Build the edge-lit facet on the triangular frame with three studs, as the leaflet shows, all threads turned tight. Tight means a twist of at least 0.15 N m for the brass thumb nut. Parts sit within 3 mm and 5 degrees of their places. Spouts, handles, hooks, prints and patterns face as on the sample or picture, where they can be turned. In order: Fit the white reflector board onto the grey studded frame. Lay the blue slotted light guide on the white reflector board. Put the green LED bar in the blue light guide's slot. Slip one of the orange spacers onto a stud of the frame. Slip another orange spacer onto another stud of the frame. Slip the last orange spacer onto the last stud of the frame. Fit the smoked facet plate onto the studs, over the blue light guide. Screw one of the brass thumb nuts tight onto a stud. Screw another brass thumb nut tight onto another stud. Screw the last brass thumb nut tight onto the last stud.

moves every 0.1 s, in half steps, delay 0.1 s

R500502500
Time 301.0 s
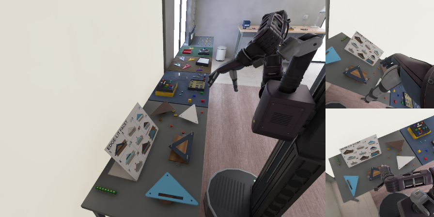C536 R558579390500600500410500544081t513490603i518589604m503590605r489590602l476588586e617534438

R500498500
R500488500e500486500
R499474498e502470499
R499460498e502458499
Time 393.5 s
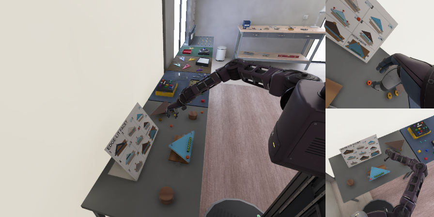C536 R512663452500600500408500540031t512517605i520561605m505561605r492534555l482533550e594586447

R495570531
R499560514
R500540506
R500520503
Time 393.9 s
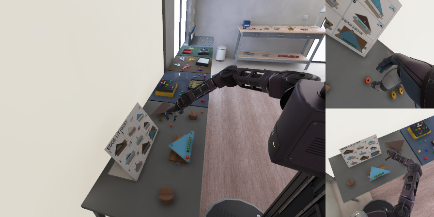C536 R511675457500600500410500544031t512517605i520561605m505561605r492534555l482533550e588593443

hold
hold
hold
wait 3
R500516506
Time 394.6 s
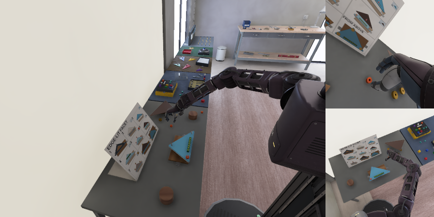C536 R511676457500600500410500544031t512517605i520561605m505561605r492534555l482533550e588595442

R500530506500502500500
R500538506
R500540506
R500536506
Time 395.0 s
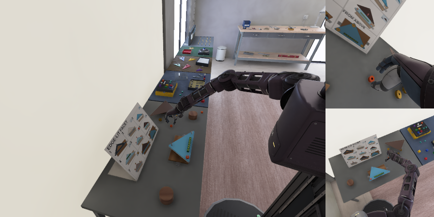C536 R511682457500600500410500545031t512517605i520561605m505561605r492534555l482533550e586598441

R500530506
R498524507
R498520507
hold
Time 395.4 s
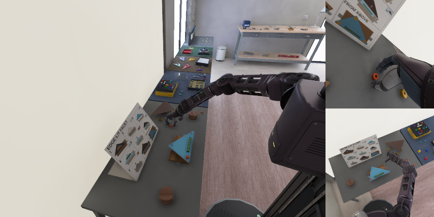C536 R511687457500600500410500544031t512517605i520561605m505561605r492534555l482533550e584602438

R500508506502500499500
hold
R497506505500500500500t500500499
hold
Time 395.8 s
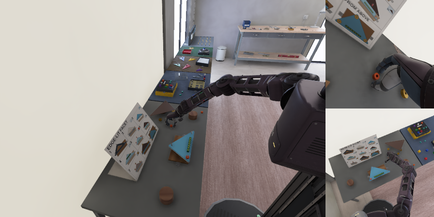C536 R511687457500600501411500545031t512518605i520561605m505561605r492534555l482533550e584603437

Rt501500499
R500504506
hold
Rt500500501
Rt500503501i500495500m500495500
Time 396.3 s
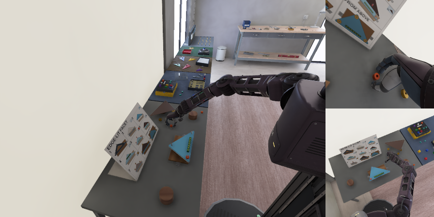C536 R511687457500600501411500545031t513518604i520561605m505561605r492534555l482533550e584603437

Rt500504501
Rt500505500i500495500m500495500
Rt500506500i500495500m500495500
Rt500506500i500495500m500495500
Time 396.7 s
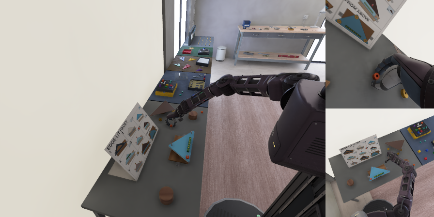C536 R511687457500600501411500545023t513521605i520556605m505556605r492534555l482533550e584603437

Rt500505500i500495500m500495500
Rt500506500i500495500m500494500
Rt500507500i500495500m500494500
Rt500502500i500499500m500494500
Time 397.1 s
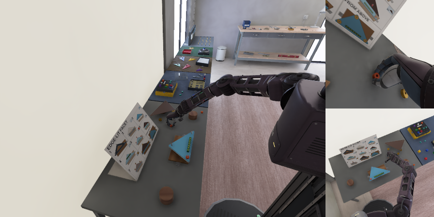C536 R511687457500600501411500545012t513525605i520551606m505549606r492534555l482533550e584603437

Rt500505498i500497499m500499499
Rt500511497i499495498m500497498
Rt501517494i499492497m500495496r500500498l500500498
Rt501519494i498491497m499493497l501500498
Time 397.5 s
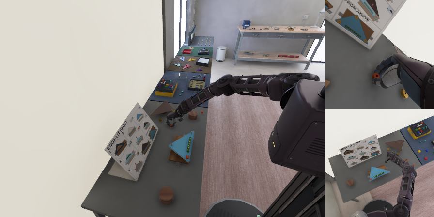C536 R511687457500600501411500545010t513526605i520550606m505548605r492534555l482533550e584603437

Rt502518494m499493497r500500497
R497498505l501500498
R498482504t503514496m500496498r500500498
R498458504t502511497i498491497m501497499r500500498l500500498e507460520
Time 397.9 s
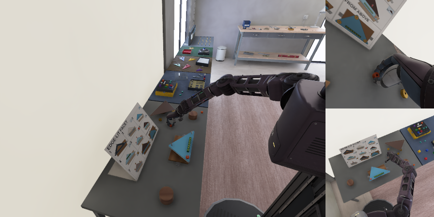C536 R511687457500600501410500545007t512529605i520551606m504546605r492534552l483533547e584602437

R500434503r500500498l500500498
R501418504m500498499r500500498
R501410504r500500498l500500498
R500412494497498500500t502513496i498490497m500496498l500501498
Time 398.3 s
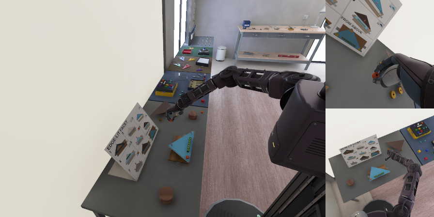C536 R511673458500600501411499545008t512528605i520551606m505546605r492533550l483533545e588594443

R500418476499496498500t502515495i498489496m500496498r500501498
R501438449499492498500t503516494m500495497e505456509
R498468422500488500500l500501499e493476501
R497492402498484501500i497488496m500496498r499501499e482492495
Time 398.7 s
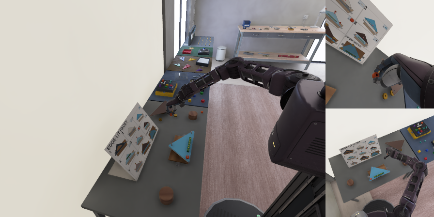C536 R511657450500600501409500541007t513529605i521551606m505546605r492534548l482534543e593584447

R497502394497484500500i497488495
R497502394497484500500
R497502391499484498500
R499502392500484500500
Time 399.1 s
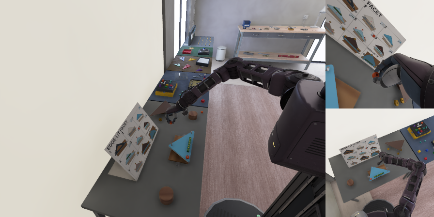C536 R510657428500600500405500531007t513529604i521551606m505546604r491535547l482535543e592584446

R499502392500484500500e445508474
R499514405497486500500e441512469
R499532426497490500500t502513496i497488496m500498499r500501500
R500542455499492498500t502511496i497489496
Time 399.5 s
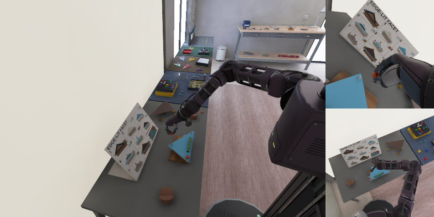C536 R509658407500600500402500521007t513529604i521551606m505546604r491535547l482535543e585586443

R501538480500496500500t502510497m500499500
R502526496i498489496
hold
hold
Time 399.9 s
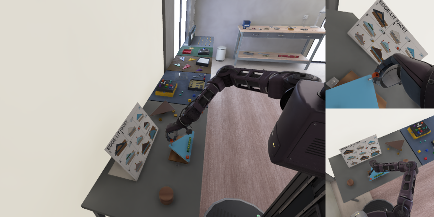C536 R509665403501600500402501519008t513528605i520551606m505546605r491536547l482535543e582592440

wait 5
R501504502
R503508503
R503510503
R503512503
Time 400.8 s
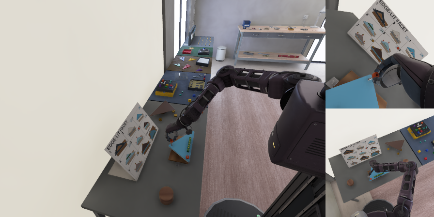C536 R509665403500600500402500519008t513528605i520551606m505546605r491536547l482535543e582592440

R504512502
R504514502
R503514503
R501514502
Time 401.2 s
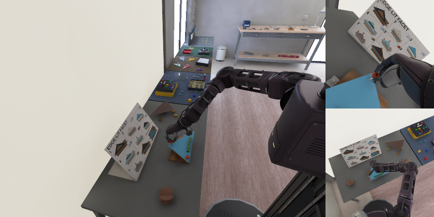C536 R510667403500600500402500519008t513528605i520551606m505546605r491536547l482535543e582593440

R501512502
R501512502
R501512502
R503514500
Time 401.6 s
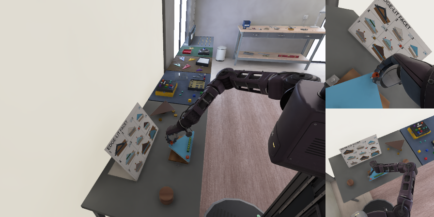C536 R509670404500600500402500519008t513528605i520551606m505546605r491536547l482535543e582595439

R503514500
R501514502t500511497i498489496m500499500
R501512502
R501510502
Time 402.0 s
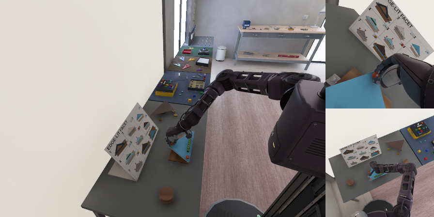C536 R510672403500600500402500519008t513528605i520551606m505546605r491536547l482535543e582597439

R503508503
hold
Rt503511496
hold
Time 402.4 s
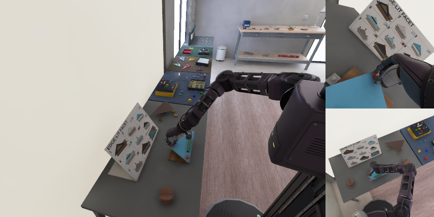C536 R510673404500600500402500519008t512528605i520550606m505547605r491536547l482535543e582597438

R501502502
hold
hold
Rt501506499i499495499m500499500
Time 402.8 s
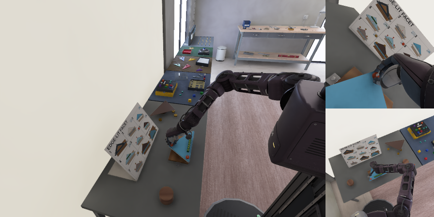C536 R510673404500600500402500519008t512528604i520550606m505546605r491536547l482535543e582597438

R501500502t500500501i500499500m500501500
Rt500498500i500502500m500502500
R501498502t500496500i500504500m500505500
R503488500t500490499i500510499m500514500r500500501l500500501
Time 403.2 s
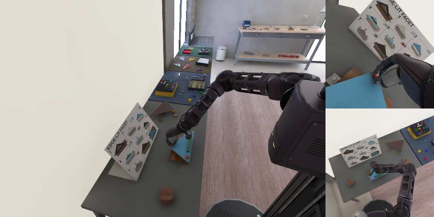C536 R509673403500600500402500519010t512526605i521552606m505547605r491536547l482535543e582597438

R503474500t500490499i499510499m500514500r500497503l500499504e480478496
R503456503t500494500i499506500m500509500r500498505e484468500
R501444502r500499503e486462502
R501452502r500500502l501498503e487470501
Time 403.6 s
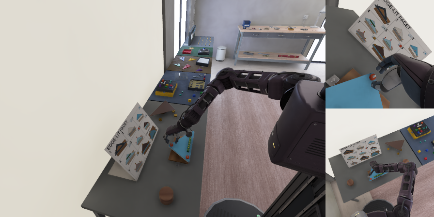C536 R510668403500600500402500519031t512517604i520562605m505561605r492533550l482534546e582594440

R503468503r500500502l501499503e483478496
R501486502e479486492
Rr500500502
Rr500500502l500500501
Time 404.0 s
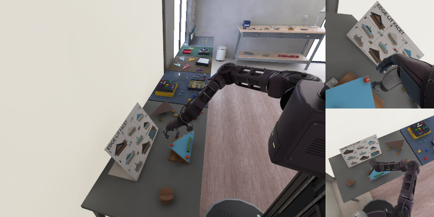C536 R510660404500600500402500519032t512517605i520561606m505561605r492534553l482533549e583589441

hold
hold
R512502516500504500500r500500501
R523502533500510500500
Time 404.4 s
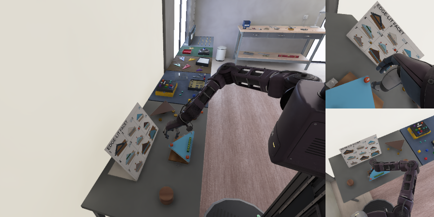C536 R510660404500600500402500519032t512517605i520561606m505561605r492533555l482532550e583588441

R541502559500520503500
R556502579500526503500
R565502592500530500500e554494522
R566502594500532500500e552484521
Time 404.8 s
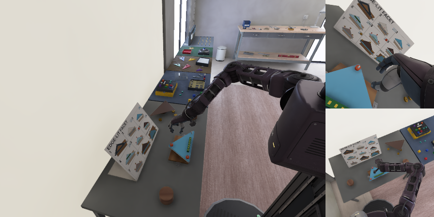C536 R518660416499600500406499533032t512517605i520561606m505561605r492533555l482533550e592589446

R566502594500532500500e554490516
R564502595500532500500e554490514
R566502597500532500500
R566502597500532500500
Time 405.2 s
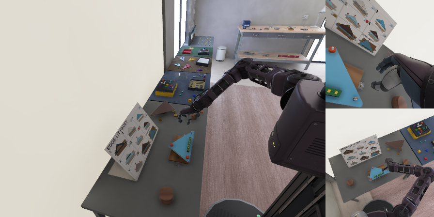C536 R531660435499600500415499553032t512517605i520561606m505561605r492533555l482533550e607586450

R566502597500532500500
R564504595502532499500
R566504597502532499500
R566504597500532500500
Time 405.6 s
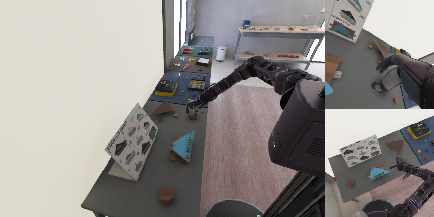C536 R545660454499600500430499571032t512517605i520561606m505561605r492533555l482533550e620585451

R564502595500530500500e534484499
R566502597500532500500
R564504595500532500500
R564508595499532498500
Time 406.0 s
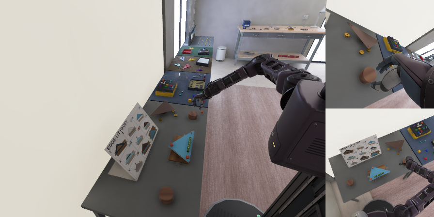C536 R558660473499600500447499585032t512517605i520561606m505561605r492533555l482533550e629582451

R559522589500530500500
R553542579500526500500
R537564555500518500500
R520574533502510499500
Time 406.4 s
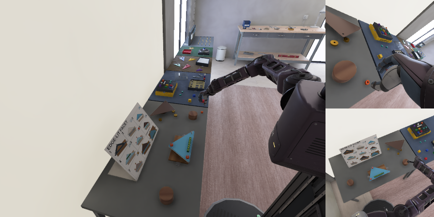C536 R570665490499600500465500594032t512517605i520561606m505561605r492533555l482533550e632583450

R509566516
R504546507
R503524503e490496501
Re498492501
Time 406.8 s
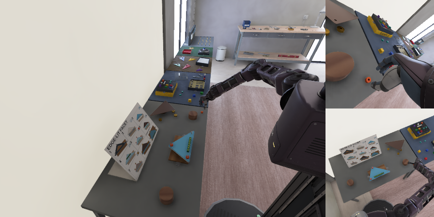C536 R571676493500600501467499595032t512517605i520561606m505561605r492533555l482533550e626589450

hold
hold
hold
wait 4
R500506506
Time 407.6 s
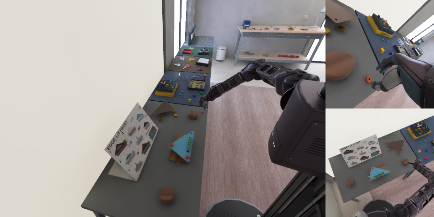C536 R571676492500600501467499594032t512517605i520561606m505561605r492533555l482533550e626589450

hold
hold
hold
R500518506497500500500
R500532506
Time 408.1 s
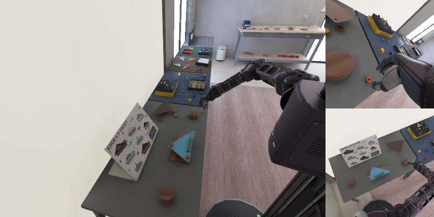C536 R571676493500600501467499594032t512517605i520561606m505561605r492533555l482533550e625589450

R500542506
R500544506499502498500
R500540506
R498532504
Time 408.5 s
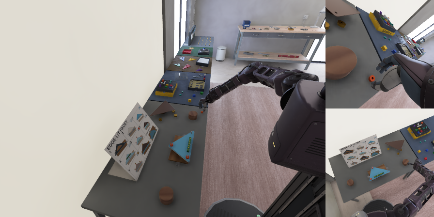C536 R571682493500600500468500595032t512517605i520561606m505561605r492533555l482533550e621593450

R500526503
R501522504
hold
hold
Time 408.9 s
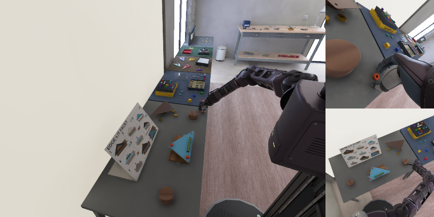C536 R571687493500600500468500595032t512517605i520561606m505561605r492533555l482533550e619596449

hold
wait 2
Rt501506500i500494500m500495500
hold
Rt500506500i500493500m500495500
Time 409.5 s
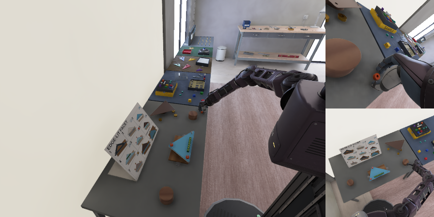C536 R571687493500600500468500595027t512520605i520559606m505559605r492533555l482533550e619596449

Rt500505500i500493500m500495500
Rt500505500i500493500m500495500
Rt500505500i500493500m500495500
Rt500506500i500492500m500495500
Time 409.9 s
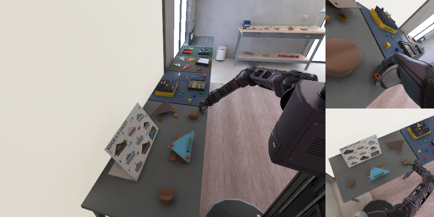C536 R571687493500600500468500595014t513526605i520551606m505553605r492533555l482533550e619596449

Rt500501500i500497499m500495500
Rt500504499i499495498m500499499
Rt501510497i499493497m500497498r500500499
Rt502516494i498491497m500496497r500500498l500500498
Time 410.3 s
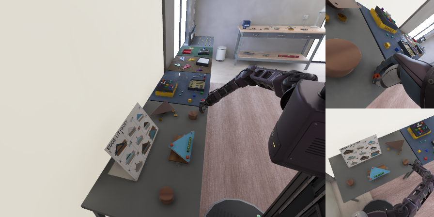C536 R571687493500600500468500595011t512526605i520548606m505550605r492533555l482533550e619596449

Rt502519493i498490497m500493497r500500497l501500498
R500498506
R500484506t502516495r500500498l501501498
R501462504i497490496r500500498
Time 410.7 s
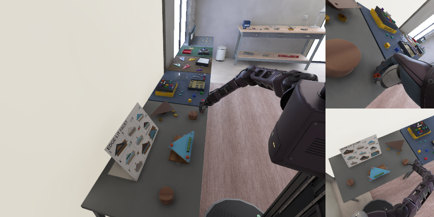C536 R571686493500600500468500595008t512529604i521548606m505550605r492533553l483533548e619596449

R501438502t503516495m499492496r500500498l500500498
R501420504498500501500e543442510
R501414504r500500498l500500498
R499418496500496500500
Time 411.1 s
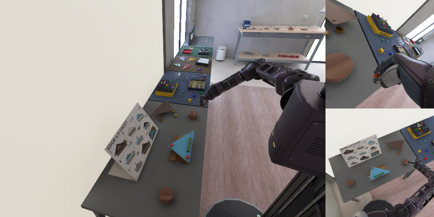C536 R571672493500600500468500595008t512528605i520547606m504550605r492533551l482533546e625588450

R493422482500492500500
R481440460499486498500r500501498l500501499
R468470433497476500500
R458492412498470501500
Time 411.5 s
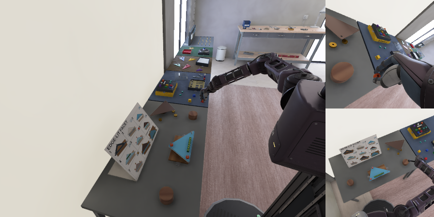C536 R569658487500600500461500592008t512528605i520548606m504550605r492534549l482534544e634581450

R457502405500468500500
R455504403500468500500
R455504403498466501500m501493497r500501499l500501499
R457504405497466500500e468498506
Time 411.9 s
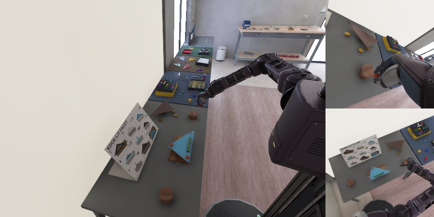C536 R559657467500600501442500581008t512528605i520548606m504550605r492534548l482534544e634581450

R458506404497466500500
R457504405498468501500
R458504404500468500500r499501500
R455502403500468500500
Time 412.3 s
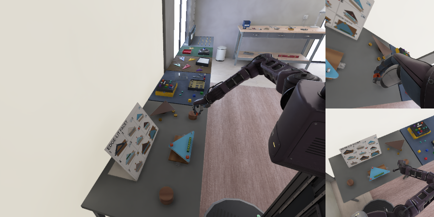C536 R551657447500600500424500565008t512528605i520548606m506550605r492535547l482535543e629582451

R457504405498468501500e428510502
R463514415497470500500
R470532436500476500500
R481542460500486500500
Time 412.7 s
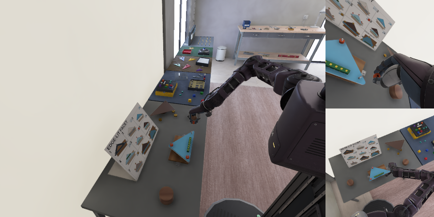C536 R542658429500600500412500548008t512528605i520548606m506550605r491536547l482535543e619584451

R493540482498494501500
R499526496
R501514502
hold
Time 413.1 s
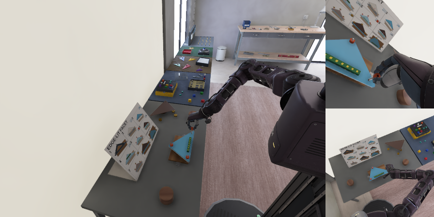C536 R540665425500600500410500544008t512528605i520548606m506550605r491536547l482535543e613589450

hold
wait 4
R501504502
R501508502
R501510502
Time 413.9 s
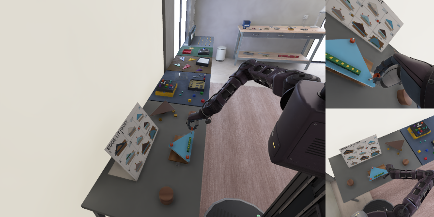C536 R540665425500600500410500544008t513528605i520548606m506550605r491536547l482535543e613589450

R500512503
R498514501
R501514502
R501514502
